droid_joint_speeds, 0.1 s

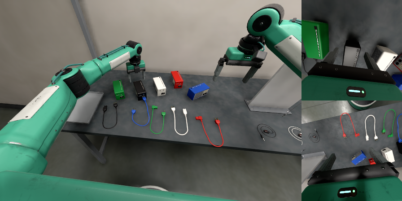R joints 82 47 -59 102 89 -115 53, 577 -276 298, 0 0 -100, 0 100 0, 110. L joints 79 16 -78 47 76 -90 54, 788 171 98, -1 -1 -100, 41 -91 0, 84. Torso joints 622. Camera 136 7 612, 67 7 -74, 11 -99 0

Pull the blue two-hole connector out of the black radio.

[0.00, 0.00, 0.00, 0.00, 0.00, 0.00, 0.00, 0.00, 0.00, 0.01, 0.01, 0.01, -0.01, 0.00, 0.04, 0.24, 0.000]
